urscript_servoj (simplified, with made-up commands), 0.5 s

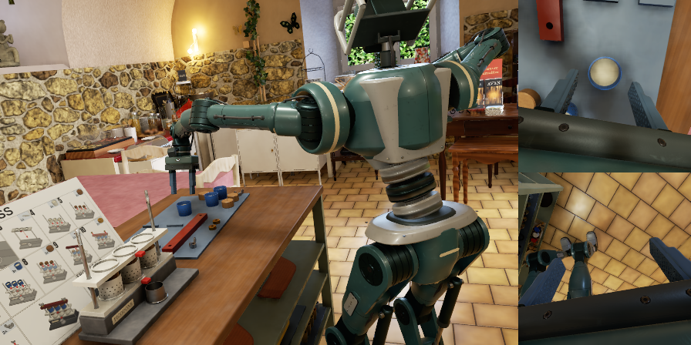R joints -28 116 18 125 102 -67 43, 350 -329 982, 0 0 -100, 0 -100 0, 110. L joints 100 44 -122 50 -78 86 -45, 541 485 952, -17 18 -97, 74 68 0, 66. Torso joints 413. Base. Camera -878 760 1341, 90 -36 -25, -40 -91 -13
right: servoj([-0.4925, 2.0202, 0.3142, 2.1873, 1.7833, -1.1718, 0.7520])
right: rq_move(0)
left: servoj([1.7488, 0.7727, -2.1347, 0.8713, -1.3589, 1.5012, -0.7863])
left: rq_move(103)
set_torso([0.413])
set_base([0.000, 0.000, 0.0000])

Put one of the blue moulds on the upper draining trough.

left: servoj([1.7405, 0.7754, -2.1342, 0.8707, -1.3611, 1.4902, -0.7872])
